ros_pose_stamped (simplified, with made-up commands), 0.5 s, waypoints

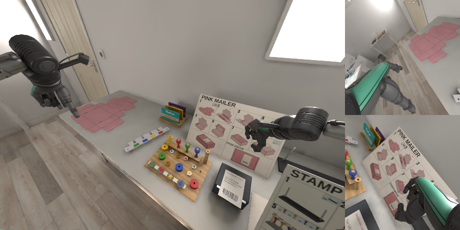R 486 -246 187, 1 1 -100, 100 6 1, 18, tips 17 24 106, 17 70 108, 6 44 74, -10 40 66, -21 39 60. L 427 452 327, 1 0 -100, -42 -91 -1, 96, tips 15 12 123, 24 -106 124, 6 -107 125, -10 -40 66, -21 -39 59. Base. Head 9 31. Camera 123 13 564, 80 13 -59, 15 -99 -1
right_pose: {position: {x: 0.4859, y: -0.2460, z: 0.1866}, orientation: {x: 0.685, y: 0.728, z: 0.005, w: 0.001}}
right_gripper: {position: 0.0177}
right_thumb: {thumb_x: 0.0173, thumb_y: 0.0240, thumb_z: 0.1065}
right_index: {index_x: 0.0169, index_y: 0.0697, index_z: 0.1078}
right_middle: {middle_x: 0.0065, middle_y: 0.0437, middle_z: 0.0738}
right_ring: {ring_x: -0.0097, ring_y: 0.0402, ring_z: 0.0659}
right_little: {little_x: -0.0214, little_y: 0.0388, little_z: 0.0597}
left_pose: {position: {x: 0.4267, y: 0.4518, z: 0.3274}, orientation: {x: -0.977, y: 0.213, z: -0.005, w: 0.002}}
left_gripper: {position: 0.0960}
left_thumb: {thumb_x: 0.0153, thumb_y: 0.0124, thumb_z: 0.1229}
left_index: {index_x: 0.0237, index_y: -0.1062, index_z: 0.1241}
left_middle: {middle_x: 0.0063, middle_y: -0.1067, middle_z: 0.1251}
left_ring: {ring_x: -0.0100, ring_y: -0.0398, ring_z: 0.0659}
left_little: {little_x: -0.0212, little_y: -0.0389, little_z: 0.0593}
base: {forward: 0.0000, left: 0.0000, turn_left: 0.000}
head: {pan: 0.150, tilt: 0.550}

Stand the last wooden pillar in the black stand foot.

right_pose: {position: {x: 0.4933, y: -0.1052, z: 0.1504}, orientation: {x: 0.635, y: 0.772, z: 0.006, w: -0.006}}
right_gripper: {position: 0.0182}
right_thumb: {thumb_x: 0.0172, thumb_y: 0.0243, thumb_z: 0.1065}
right_index: {index_x: 0.0169, index_y: 0.0699, index_z: 0.1080}
right_middle: {middle_x: 0.0065, middle_y: 0.0437, middle_z: 0.0739}
right_little: {little_x: -0.0209, little_y: 0.0389, little_z: 0.0591}
left_pose: {position: {x: 0.4269, y: 0.4517, z: 0.3274}, orientation: {x: -0.977, y: 0.213, z: -0.005, w: 0.002}}
left_thumb: {thumb_x: 0.0162, thumb_y: 0.0123, thumb_z: 0.1228}
left_index: {index_x: 0.0238, index_y: -0.1062, index_z: 0.1242}
left_middle: {middle_x: 0.0055, middle_y: -0.1063, middle_z: 0.1250}
left_ring: {ring_x: -0.0100, ring_y: -0.0399, ring_z: 0.0661}
left_little: {little_x: -0.0210, little_y: -0.0389, little_z: 0.0593}
head: {pan: 0.148, tilt: 0.550}
